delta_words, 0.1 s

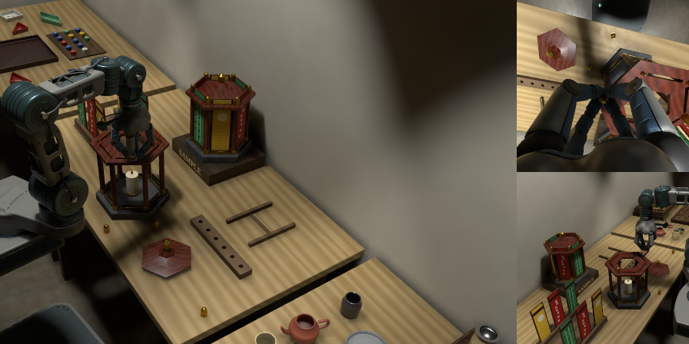R -280 996 1375, 1 100 0, -5 0 100, 10, tips 0 -14 156, 15 0 157, 0 15 157, -14 0 156. Base. Camera 1269, 5 60 80, 100 -8 0

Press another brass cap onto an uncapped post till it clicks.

R left 42 up 12 away 35 tipleft 1 close 10t500526483i461500469m501460468r537500471 B500500500
